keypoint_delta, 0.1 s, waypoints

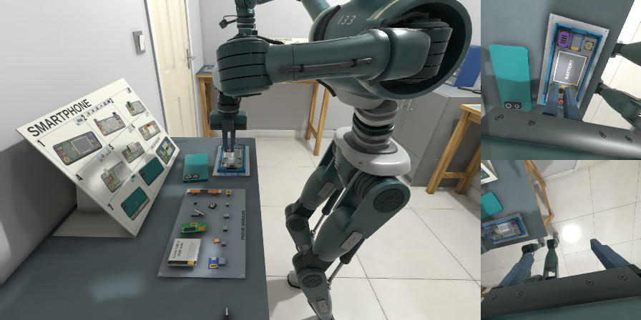R 19 148 1005, 0 100 0, 3 0 100, 110. L -35 367 706, 0 100 0, 100 0 -2, 11. Base. Camera 1280, 0 50 86, 100 0 0

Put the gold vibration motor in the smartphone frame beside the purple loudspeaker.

R500501500 L512501527495500503504500503 B500500500
